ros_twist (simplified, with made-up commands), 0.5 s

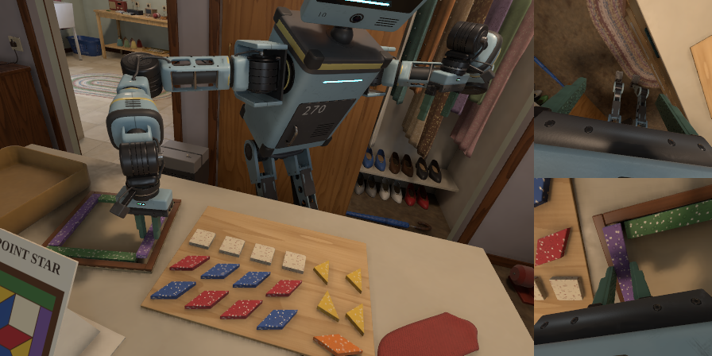R 269 -652 831, 1 1 -100, -52 -85 -1, 23. L 406 149 1112, 0 0 -100, 0 -100 0, 110. Base. Camera 859 -741 1362, -69 49 -53, 52 85 11

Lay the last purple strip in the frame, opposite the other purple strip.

right_twist: {linear: {x: -0.001, y: -0.001, z: -0.002}, angular: {x: 0.01, y: 0.00, z: -0.02}}
right_gripper: {position: 0.020}
left_twist: {linear: {x: 0.000, y: 0.000, z: 0.000}, angular: {x: 0.00, y: 0.00, z: 0.00}}
left_gripper: {position: 0.110}
cmd_vel: {linear: {x: 0.000, y: 0.000}, angular: {z: 0.000}}
